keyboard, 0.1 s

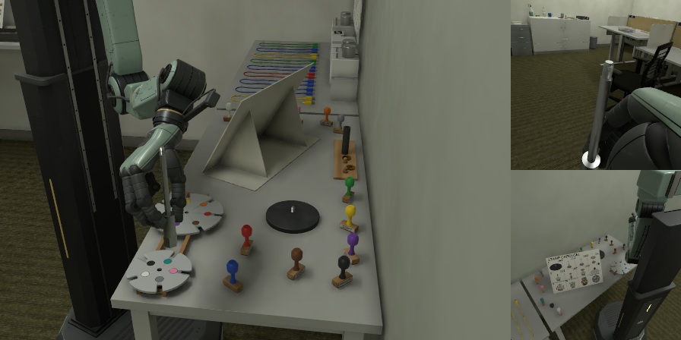R -156 485 731, 29 86 -42, -78 -5 -63, 14, tips 20 39 148, 30 72 150, 8 71 149, -13 52 67. Base. Camera 728, 0 47 88, 100 0 0

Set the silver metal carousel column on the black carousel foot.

> x13 B 16 0 0.0
